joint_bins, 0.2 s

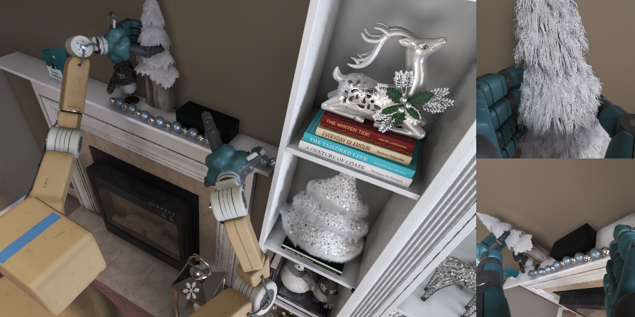R joints 71 22 117 -135 87 -20, 579 -1 1544, 74 67 -8, 38 -52 -76, 156, tips 0 -96 181, 43 93 184, 14 93 184, -14 93 184, -43 93 184. L joints 87 64 48 -116 69 -119, 740 545 1648, 98 -15 -12, -17 -97 -14, 86, tips 0 57 180, 43 -55 183, 14 -55 183, -14 -55 183, -43 -55 183. Torso joints 575. Camera 13 -455 2107, 61 44 -66, 63 -77 8

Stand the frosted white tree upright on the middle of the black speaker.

129 126 127 126 129 127 255 128 128 128 128 128 128 128 128 128 128 128 128 128 128 128 152 123 103 117 131 116 116 128 128 128 128 128 128 128 128 128 128 128 128 128 128 128 128
